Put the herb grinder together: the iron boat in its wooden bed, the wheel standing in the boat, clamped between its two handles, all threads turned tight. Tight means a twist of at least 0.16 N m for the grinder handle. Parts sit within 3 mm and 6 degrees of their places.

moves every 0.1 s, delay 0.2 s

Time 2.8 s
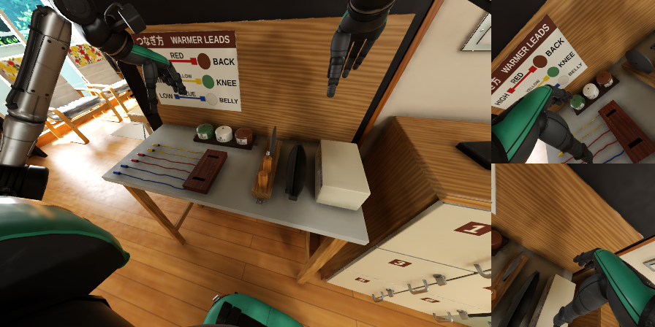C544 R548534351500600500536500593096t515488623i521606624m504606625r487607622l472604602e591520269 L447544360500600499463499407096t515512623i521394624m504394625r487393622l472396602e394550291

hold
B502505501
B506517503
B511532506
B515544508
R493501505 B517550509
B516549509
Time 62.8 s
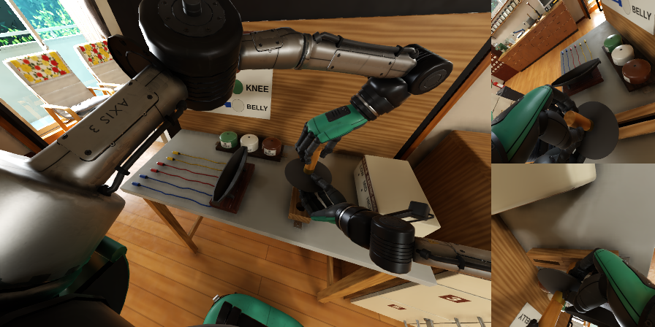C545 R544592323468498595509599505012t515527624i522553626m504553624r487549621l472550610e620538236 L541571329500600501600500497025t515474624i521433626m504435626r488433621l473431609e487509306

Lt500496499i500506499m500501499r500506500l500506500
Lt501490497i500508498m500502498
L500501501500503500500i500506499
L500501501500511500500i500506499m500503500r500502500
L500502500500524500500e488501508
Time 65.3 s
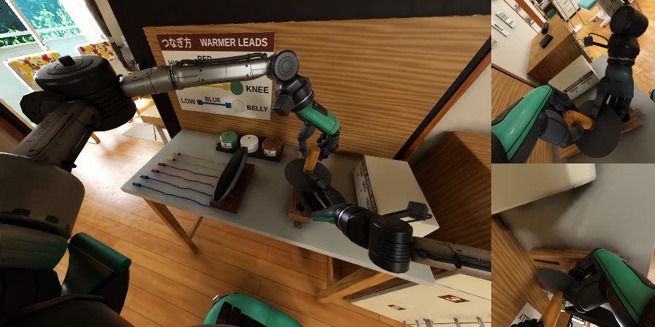C544 R544593324468498595509599505012t515527624i522553626m504553624r488549621l472550610e620539236 L541571329500600502409500542020t516471624i521434626m504437626r488442621l473439609e440525320

L501504500499562502500e563505498
L501503500499562502500e566501491
L501503500499561503500
L500503499499555503500t498489497i500510497
L500503498500547503500e546486481
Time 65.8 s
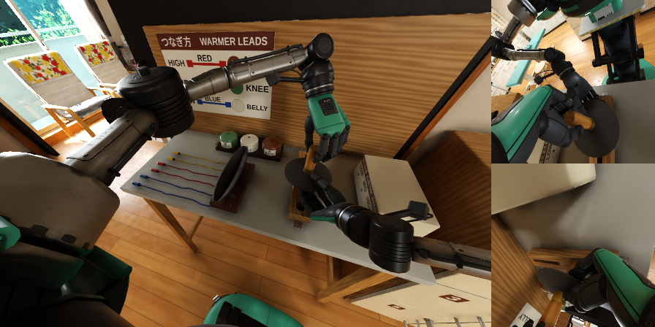C544 R544593324468498595509599505012t515527624i522553626m504553624r488549621l472550610e620539236 L542571330502600501493499600020t516471624i521434626m504437625r488442621l473439609e470528318

L500502499500541502500e537469479
L500500501500537502500e533464476
Rt500526491i498485493 L500500501500534501500e528470477
L501500501500521501500t500494498i500504499m500502499
L501499500500501501500t501500500i500501500m500501500
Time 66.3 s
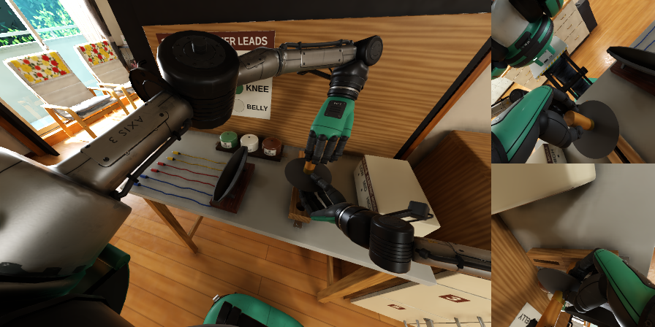C544 R544592323468498595509599505012t515526624i522553626m504553624r488549621l472550610e620538236 L541571329501600500561500579020t514471624i521435625m504437625r488442621l473439609e488515308

L500500500500477500500t501501500i500499500m500499500r500499500l500499500e488509511
L499501501500456499500t501501500i500498500m500498500r500498500l500498500
L499501502500443499500t501502500i500498500m500498500r500497500l500497500e453509526
L499500501499438499500t500503500i500498500m500498500r500496500l500496500e441508526
L499499501499438499500t500508500i500492499m500490499r500487500l500490500
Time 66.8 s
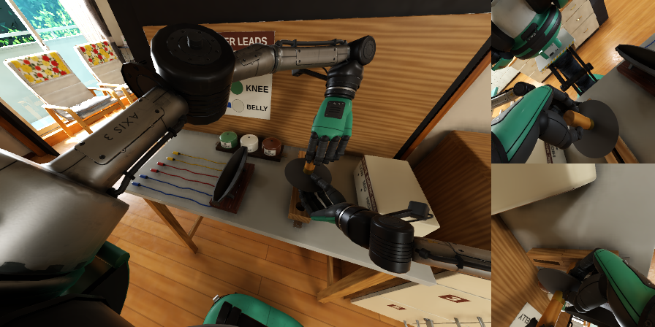C544 R544592323468498595509599505012t515527624i521553626m504553624r488549621l472550610e620538236 L541572329500600501521499598025t515474624i522432626m503434626r488440621l473437609e479517313

L499498501499438498500i499491499m501490499r500486500l500489500
L500498501499438498500i499494500l500489500
L500498500499438498500i500499500m500498500e441483499
L499498499499439498500
L500497499499441497500i500501500e462463485
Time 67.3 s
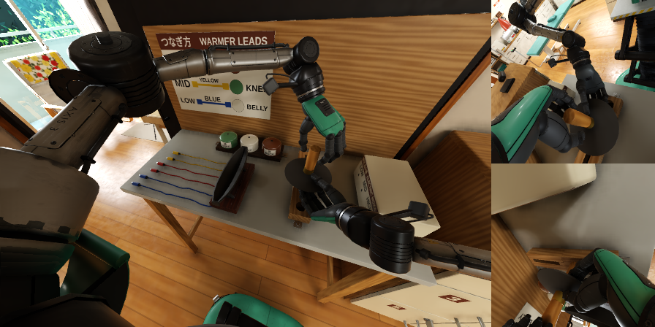C544 R544592323468498595509599505012t515527624i521553626m504553624r488549621l472550610e621538236 L541571330499600501431499573042t515481624i521423625m504424625r488425621l472424610e454517319

L500498499499445497500
L501498499500450498500e499442472
L502498497500455498500
L501497498500459499500e537431452
L500498499500464499500
